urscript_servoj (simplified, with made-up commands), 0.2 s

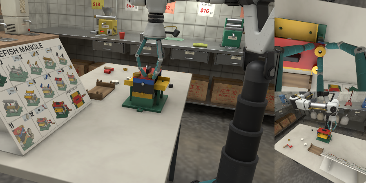R joints 85 43 -91 108 -95 87 -149, 446 -108 152, 0 0 -100, 83 55 0, 33, tips 0 -23 199, 20 12 199, -20 11 199. Torso joints 456. Base. Camera 823 756 413, -33 -88 -34, -94 33 6
servoj([1.4812, 0.7470, -1.5855, 1.8788, -1.6623, 1.5190, -2.5931])
rq_move(207)
set_thumb([0.000, -0.023, 0.199])
set_index([0.020, 0.012, 0.199])
set_middle([-0.020, 0.011, 0.199])
set_torso([0.456])
set_base([0.000, 0.000, 0.0000])

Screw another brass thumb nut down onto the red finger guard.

servoj([1.4797, 0.7494, -1.5842, 1.8793, -1.6618, 1.5189, -2.5733])
rq_move(215)
set_thumb([0.000, -0.019, 0.199])
set_index([0.017, 0.010, 0.199])
set_middle([-0.017, 0.010, 0.199])
set_base([0.000, 0.000, -0.0001])
